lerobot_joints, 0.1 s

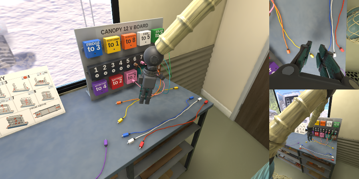R joints 141 34 16 121 -63 -32 -3, 648 -256 994, 11 12 -99, -78 63 -1, 26. Torso joints 706. Camera 230 162 1439, 64 -54 -55, -66 -75 -3
{"j1.pos": 140.9, "j2.pos": 33.8, "j3.pos": 16.1, "j4.pos": 121.2, "j5.pos": -63.4, "j6.pos": -32.1, "j7.pos": -3.5, "grip.pos": 23, "t1.pos": 706.2}

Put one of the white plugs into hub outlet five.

{"j1.pos": 137.8, "j2.pos": 30.7, "j3.pos": 19.2, "j4.pos": 124.3, "j5.pos": -66.7, "j6.pos": -28.9, "j7.pos": -6.1, "grip.pos": 23, "t1.pos": 705.6}
